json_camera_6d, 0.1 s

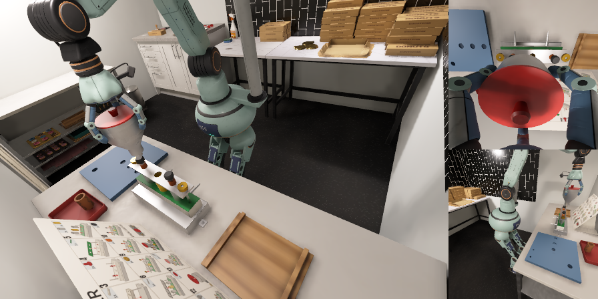R -276 -64 555, 16 74 65, 41 56 -73, 96, tips 0 -56 146, 46 27 147, -51 29 147. Base. Camera 1397, -17 -74 -65
{"arm": {"position": [-0.276, -0.064, 0.555], "rotation": [0.901, -0.379, 0.213, 0.405, 0.555, -0.726], "gripper": 0.096, "thumb": [0.000, -0.056, 0.146], "index": [0.046, 0.027, 0.147], "middle": [-0.051, 0.029, 0.147]}, "base": [0.000, 0.000, 0.000]}

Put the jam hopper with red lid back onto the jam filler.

{"arm": {"position": [-0.243, -0.039, 0.559], "rotation": [0.899, -0.383, 0.213, 0.408, 0.551, -0.728], "gripper": 0.081, "thumb": [0.000, -0.028, 0.143], "index": [0.009, 0.007, 0.136], "middle": [-0.014, 0.008, 0.139]}, "base": [0.000, 0.000, 0.000]}
